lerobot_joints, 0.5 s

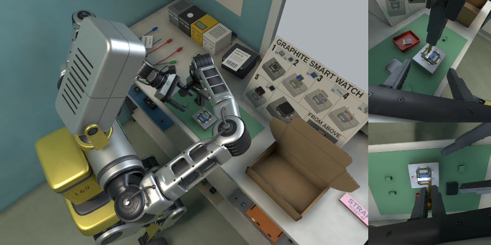R joints 106 4 -103 83 -72 81 57, 427 47 126, 0 0 -100, -32 95 0, 8. L joints 96 67 -113 138 -133 30 -140, 386 96 104, 47 -63 -61, -80 -60 0, 70. Torso joints 303. Base. Camera 90 -458 1017, 22 45 -86, 85 -52 -5
{"right_j1.pos": 106.4, "right_j2.pos": 4.0, "right_j3.pos": -103.4, "right_j4.pos": 82.7, "right_j5.pos": -71.7, "right_j6.pos": 80.6, "right_j7.pos": 56.6, "right_grip.pos": 8, "left_j1.pos": 96.1, "left_j2.pos": 66.7, "left_j3.pos": -113.2, "left_j4.pos": 138.2, "left_j5.pos": -133.1, "left_j6.pos": 29.6, "left_j7.pos": -140.2, "left_grip.pos": 64, "t1.pos": 302.6, "forward.pos": 0.0, "left.pos": 0.0, "turn_left.pos": 0.0}

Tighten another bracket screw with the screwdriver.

{"right_j1.pos": 110.7, "right_j2.pos": 1.9, "right_j3.pos": -109.2, "right_j4.pos": 82.2, "right_j5.pos": -66.3, "right_j6.pos": 76.0, "right_j7.pos": 117.2, "right_grip.pos": 0, "left_j1.pos": 96.1, "left_j2.pos": 66.7, "left_j3.pos": -113.3, "left_j4.pos": 138.2, "left_j5.pos": -133.1, "left_j6.pos": 29.6, "left_j7.pos": -140.2, "left_grip.pos": 64, "t1.pos": 302.8, "forward.pos": 0.0, "left.pos": -0.1, "turn_left.pos": 0.0}
